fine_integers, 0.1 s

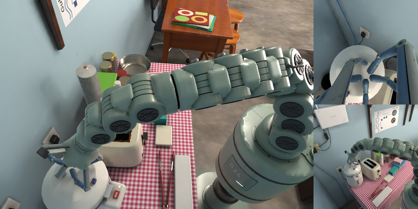R 675 -284 284, 47 -21 -86, -82 -47 -33, 9, tips 0 0 191, 15 -5 133, 9 13 133, -9 13 133, -15 -5 133. Camera 588 46 918, -37 -50 -78, -83 55 4
67546,-28400,28416,-25058,15723,-8141,876,0,26,19055,1511,-491,13311,925,1273,13280,-925,1274,13281,-1511,-491,13311

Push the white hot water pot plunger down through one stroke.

67476,-28302,28300,-25126,15762,-7971,882,0,-33,19193,1534,-533,13356,948,1267,13272,-948,1267,13273,-1534,-533,13356
